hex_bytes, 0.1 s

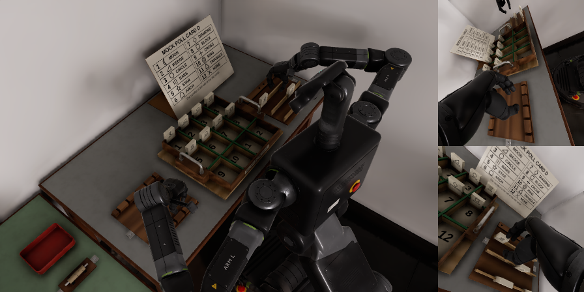R 245 990 1141, 0 100 0, -80 0 60, 27, tips 14 26 125, 24 68 126, 6 68 126, -10 40 66, -22 39 60. L -124 984 578, 0 100 0, -28 0 -96, 30, tips 15 -25 124, 24 -70 125, 7 -69 125, -10 -41 66, -22 -39 60. Base. Camera 1150, 0 77 64, 100 -1 0

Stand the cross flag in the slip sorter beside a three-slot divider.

72774A83B800800800B8C800800800800800800800800800800800800800800800800800800800800800AF6800800800800800800800800800800800800800800800800800800
